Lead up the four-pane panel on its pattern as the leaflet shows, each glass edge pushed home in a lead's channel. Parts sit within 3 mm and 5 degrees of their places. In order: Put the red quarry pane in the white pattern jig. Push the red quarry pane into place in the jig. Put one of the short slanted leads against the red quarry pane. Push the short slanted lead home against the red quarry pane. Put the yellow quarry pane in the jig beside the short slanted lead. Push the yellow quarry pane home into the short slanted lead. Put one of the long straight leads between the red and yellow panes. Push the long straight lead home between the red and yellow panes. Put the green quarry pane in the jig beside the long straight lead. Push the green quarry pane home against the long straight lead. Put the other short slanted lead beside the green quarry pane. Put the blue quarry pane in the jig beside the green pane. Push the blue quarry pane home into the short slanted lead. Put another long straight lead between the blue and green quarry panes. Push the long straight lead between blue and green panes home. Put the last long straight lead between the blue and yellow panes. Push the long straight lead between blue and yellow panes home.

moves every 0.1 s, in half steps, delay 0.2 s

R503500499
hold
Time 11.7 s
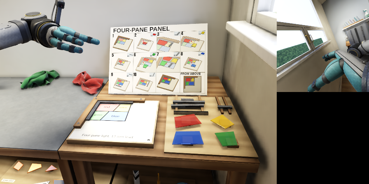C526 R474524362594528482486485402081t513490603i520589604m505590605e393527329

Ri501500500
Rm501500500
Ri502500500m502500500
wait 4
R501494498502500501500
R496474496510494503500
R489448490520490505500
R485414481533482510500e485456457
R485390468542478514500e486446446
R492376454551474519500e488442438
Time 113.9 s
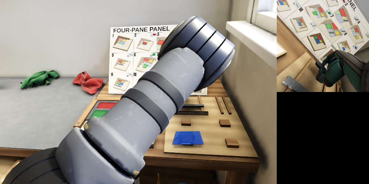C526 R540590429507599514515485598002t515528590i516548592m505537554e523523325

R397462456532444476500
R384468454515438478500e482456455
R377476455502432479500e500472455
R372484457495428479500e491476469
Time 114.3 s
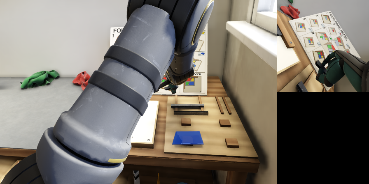C526 R526583423515591539486463592002t515528590i516548592m505537554e513506318

R371492459490428479500e476476486
R372504457486428482500
R375512459481428484500
R383518462472432489500
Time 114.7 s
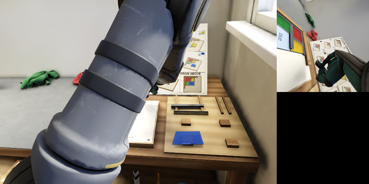C526 R506580415509590542447468579002t515528590i516548592m505537554e511501312

R395522468461438492500
R410528475453448495500t500503499i500496498m500501500
R425534481448456497500
R441542484452466498500
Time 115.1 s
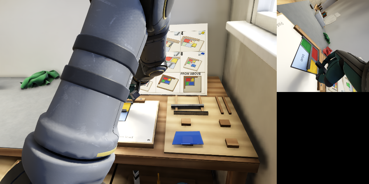C526 R486583408501595530420483557002t515528590i516548592m505537554e503499316

R455544487458474499500
R470546492471484499500
R482540496483490498500
R490528497
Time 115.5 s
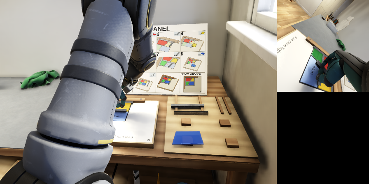C526 R476590405499600504410498543002t515528590i515548592m505537554e497503326

hold
hold
hold
hold
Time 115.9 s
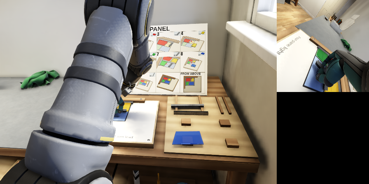C526 R475595404500600499408501540002t515528590i515548592m505537554e496507330

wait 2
R503508499
R504516500502500501500
R504520500
R502518501
R500512500
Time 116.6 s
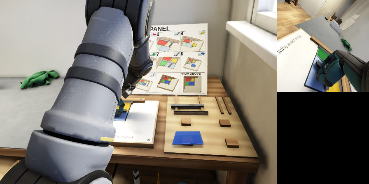C526 R475596404500600499408500540002t515528590i515548592m505537554e497507331

hold
hold
hold
Rt501502500
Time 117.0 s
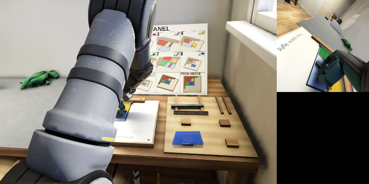C526 R475598404500600500408500540002t515528590i515548592m505537554e497508332

Rt500501500i500499500
Rt500499500i500501500
Rt500499500i500502500
Rt500498500i500502500
Rt500497500i500503500
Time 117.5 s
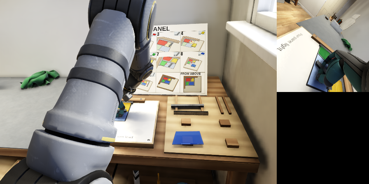C526 R475598404500600500408500540003t515527590i515548592m505537554e497508332

Rt499494500i499507500m500500501
Rt499496501m500499504
Rt500498500m500500505
Rm500500505
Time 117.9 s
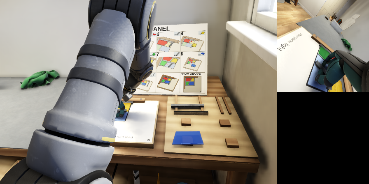C526 R475598404500600500408500540008t515524590i515552592m505538554e497508332

Rm500500504
hold
R502498501m500500502
hold
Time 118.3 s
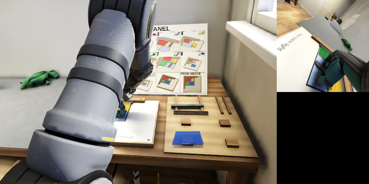C526 R475598404500600500408500540012t515522590i514557592m505537560e497508332

R500498500501500503500m500500501
R501498498506500514500
R501496498514500527500
R503494499518500536500
R500492500517502537500
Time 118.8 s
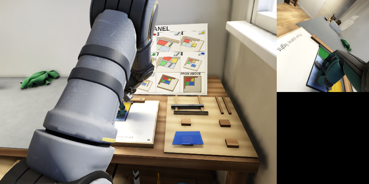C526 R475598404496600501408496540012t515522590i514557592m505537562e498508331

R492494503513502529500
R483496507
R474498507
R471498510
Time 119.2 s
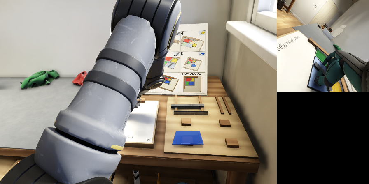C526 R474597405477597510411475539012t515522590i514557592m505537562e506511330

R469498509
R471500510
R471500508
R477500506
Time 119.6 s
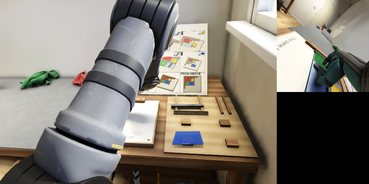C526 R469597406476597510412474539012t515522590i514557592m505537562e505512331

R485498504
hold
hold
hold
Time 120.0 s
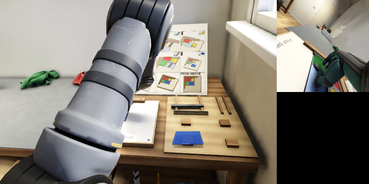C526 R465597407476597510412474539012t515522590i514557592m505537562e503512332

R500500500
hold
hold
R499500502
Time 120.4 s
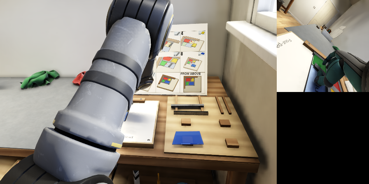C526 R465597407476597510412474539012t515522590i514557592m505537562e503512332

hold
hold
hold
hold
hold
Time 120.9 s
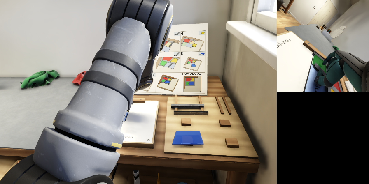C526 R465597407476597510412474539012t514522591i514557592m505537562e503512332

Rt499501501
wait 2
R506498496t499494500i499506500
R514494494t499488500i499511499
R521474488501504498500t498484503i498516504
R525452486501510494500t499484509i499517511
R535438475502528487500t500486511i500513511
R547436468503548481500
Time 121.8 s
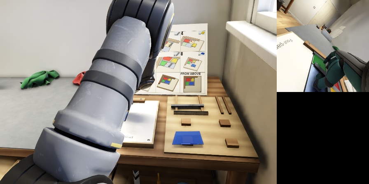C526 R466596406476597511412474540027t513512592i513567592m505537562e503511331

R558444459503564479500t500496504
R565454454503572481500i500500501
R570466450502574487500
R575472448501576494500
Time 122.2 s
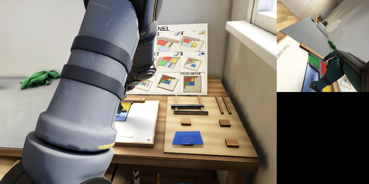C526 R473586402488598516421480558048t513498603i513580603m505537562e499499319

R579478448499576502500
R585480446497578505500
R595484440498578508500
R603488435498576508500
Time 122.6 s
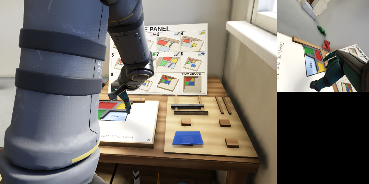C526 R486580394500598520451483586047t512499603i513580604m505537562e490490304

R611494428499564506500
R617498426499552502500
R618504424497532496500
R614510427496518494500
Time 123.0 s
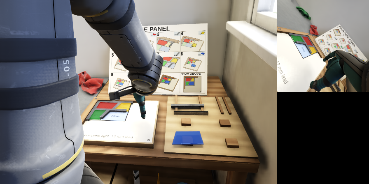C526 R502578384504598518492482598047t512498603i513580604m505537562e482487295

R601518436496506494500
R587524445496502496500
R564530460
R545532473
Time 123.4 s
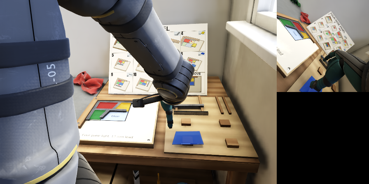C526 R521579372508598516506483598047t512498603i513580604m505537562e482486292

R525524486
R512514495
hold
hold
